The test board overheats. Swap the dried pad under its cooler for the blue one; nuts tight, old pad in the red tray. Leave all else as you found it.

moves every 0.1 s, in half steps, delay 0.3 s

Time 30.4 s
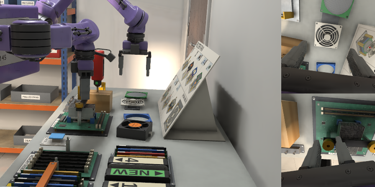C515 R455589567500600500504500400035e435532485 L496578618500600500600500499094e437483663

R500500500500652500500
R500500500500652500500e497550506
R500500500499652501500
R500500500499650501500
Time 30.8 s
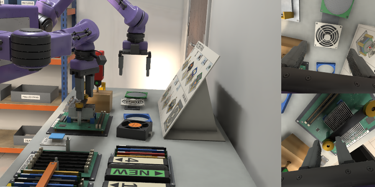C515 R455589567500600501429500430035e435539485 L496578618500600500600500499094e437483663

R500500500499650501500
R500502500500642500500
R500500500500604500500
R499500499500556500480
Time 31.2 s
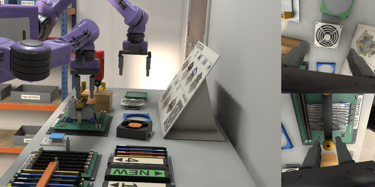C515 R456589567500600500400500506035e434546486 L496578618500600500600500499094e438483663

R499500499500500500500
R500500500500456500500
R500500500500412500500
R500500500500380500500
